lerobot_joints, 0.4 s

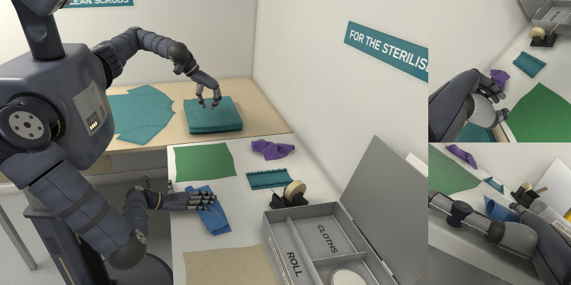R joints 37 11 -115 95 -34 -83 112, 353 72 804, 42 17 -89, 88 18 44, 96, tips 123 11 37, 27 143 96, 4 157 98, -17 146 95, -40 124 83. L joints 103 91 -102 140 62 -67 53, 405 316 1123, 0 0 -100, -100 3 0, 17, tips 15 -31 124, 21 -62 125, 4 -63 125, -13 -63 121, -27 -65 109. Torso joints 812. Base. Camera 496 -663 1611, -6 83 -56, 100 6 -1
{"right_j1.pos": 37.1, "right_j2.pos": 11.2, "right_j3.pos": -115.1, "right_j4.pos": 95.3, "right_j5.pos": -33.7, "right_j6.pos": -83.2, "right_j7.pos": 112.1, "right_grip.pos": 100, "right_thumb_x.pos": 123.4, "right_thumb_y.pos": 11.3, "right_thumb_z.pos": 37.1, "right_index_x.pos": 26.6, "right_index_y.pos": 143.4, "right_index_z.pos": 96.5, "right_middle_x.pos": 4.2, "right_middle_y.pos": 156.8, "right_middle_z.pos": 98.1, "right_ring_x.pos": -17.0, "right_ring_y.pos": 146.5, "right_ring_z.pos": 95.1, "right_little_x.pos": -40.1, "right_little_y.pos": 124.1, "right_little_z.pos": 83.2, "left_j1.pos": 103.1, "left_j2.pos": 91.1, "left_j3.pos": -101.7, "left_j4.pos": 140.4, "left_j5.pos": 62.0, "left_j6.pos": -67.1, "left_j7.pos": 53.1, "left_grip.pos": 17, "left_thumb_x.pos": 14.9, "left_thumb_y.pos": -30.7, "left_thumb_z.pos": 124.3, "left_index_x.pos": 21.1, "left_index_y.pos": -62.3, "left_index_z.pos": 125.1, "left_middle_x.pos": 3.9, "left_middle_y.pos": -62.5, "left_middle_z.pos": 125.1, "left_ring_x.pos": -12.8, "left_ring_y.pos": -62.8, "left_ring_z.pos": 121.3, "left_little_x.pos": -27.3, "left_little_y.pos": -65.2, "left_little_z.pos": 109.3, "t1.pos": 812.2, "forward.pos": 0.0, "left.pos": 0.0, "turn_left.pos": 0.0}

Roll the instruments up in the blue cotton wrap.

{"right_j1.pos": 38.5, "right_j2.pos": 9.9, "right_j3.pos": -113.8, "right_j4.pos": 92.8, "right_j5.pos": -30.9, "right_j6.pos": -81.5, "right_j7.pos": 112.3, "right_grip.pos": 100, "right_thumb_x.pos": 123.3, "right_thumb_y.pos": 11.6, "right_thumb_z.pos": 37.4, "right_index_x.pos": 26.3, "right_index_y.pos": 143.9, "right_index_z.pos": 95.9, "right_middle_x.pos": 4.7, "right_middle_y.pos": 158.3, "right_middle_z.pos": 96.5, "right_ring_x.pos": -17.3, "right_ring_y.pos": 145.2, "right_ring_z.pos": 96.7, "right_little_x.pos": -40.2, "right_little_y.pos": 123.1, "right_little_z.pos": 84.6, "left_j1.pos": 103.1, "left_j2.pos": 91.0, "left_j3.pos": -101.7, "left_j4.pos": 140.3, "left_j5.pos": 62.1, "left_j6.pos": -67.0, "left_j7.pos": 53.1, "left_grip.pos": 17, "left_thumb_x.pos": 15.3, "left_thumb_y.pos": -31.5, "left_thumb_z.pos": 124.0, "left_index_x.pos": 21.0, "left_index_y.pos": -62.6, "left_index_z.pos": 124.8, "left_middle_x.pos": 4.0, "left_middle_y.pos": -61.9, "left_middle_z.pos": 125.3, "left_ring_x.pos": -12.8, "left_ring_y.pos": -62.9, "left_ring_z.pos": 121.3, "left_little_x.pos": -27.6, "left_little_y.pos": -64.7, "left_little_z.pos": 109.4, "t1.pos": 811.9, "forward.pos": 0.1, "left.pos": 0.0, "turn_left.pos": 0.0}
